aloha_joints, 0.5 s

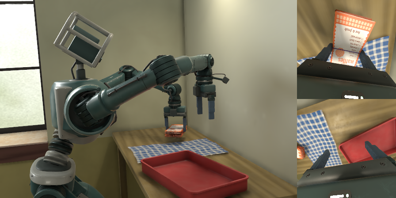R joints 120 31 -109 82 -64 91 -133, 509 -164 213, 0 0 -100, 0 -100 0, 110. L joints 113 39 -122 94 -74 72 -72, 496 215 68, 1 0 -100, 87 -50 1, 82. Torso joints 259. Base. Camera 17 -1373 460, 21 97 -13, 98 -22 -5
[1.964, 0.689, -2.123, 1.646, -1.292, 1.263, -1.263, 0.74, 2.098, 0.539, -1.905, 1.434, -1.123, 1.591, -2.319, 1.00, 0.259, 0.000, 0.000, 0.000]

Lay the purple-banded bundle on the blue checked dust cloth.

[1.961, 0.417, -2.101, 1.685, -1.241, 1.180, -0.529, 0.73, 2.098, 0.540, -1.905, 1.435, -1.123, 1.591, -2.319, 1.00, 0.259, 0.000, 0.000, 0.000]
